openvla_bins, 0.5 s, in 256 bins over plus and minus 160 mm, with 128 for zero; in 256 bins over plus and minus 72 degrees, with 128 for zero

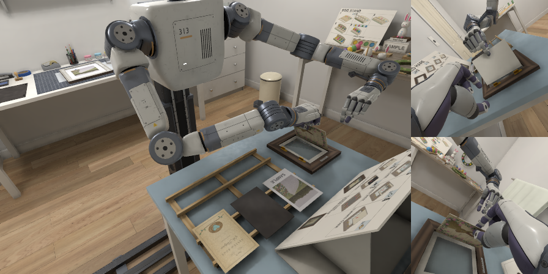R 364 -39 827, 52 53 67, 72 -69 -1, 0, tips 16 42 123, 17 54 124, 7 45 62, -10 43 56, -22 42 51. L 524 -67 866, -28 90 33, 77 1 64, 18, tips 15 -24 124, 15 -70 125, 7 -43 74, -10 -40 66, -22 -39 59. Base. Camera 571, -7 -82 -57

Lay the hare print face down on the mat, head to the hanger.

130 132 132 131 125 129 0 128 128 128 128 128 128 128 128 128 128 128 128 128 128 128 128 128 128 128 128 128 47 128 128 128 128 128 128 128 128 128 128 128 128 128 128 128 128 128 128
